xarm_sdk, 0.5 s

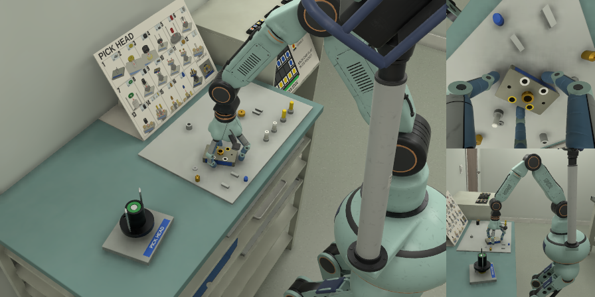R 398 154 25, 0 0 -100, 84 54 0, 80, tips 0 -48 147, 42 24 146, -42 24 146. Base. Camera -285 889 1041, 49 -52 -70, -72 -69 1
arm.set_servo_cartesian([398.0, 153.6, 24.8, -179.9, 0.0, 122.9])
arm.set_gripper_position(479)
arm.move_thumb(0.0, -48.1, 146.8)
arm.move_index(41.5, 24.2, 146.3)
arm.move_middle(-41.7, 23.7, 146.4)
base.move(0.0, 0.0, 0.0)

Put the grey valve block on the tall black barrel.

arm.set_servo_cartesian([398.1, 153.7, 24.7, -180.0, 0.0, 122.9])
arm.set_gripper_position(397)
arm.move_thumb(0.0, -40.2, 142.3)
arm.move_index(34.9, 19.9, 142.4)
arm.move_middle(-35.0, 20.3, 142.5)
base.move(0.1, -0.2, 0.0)
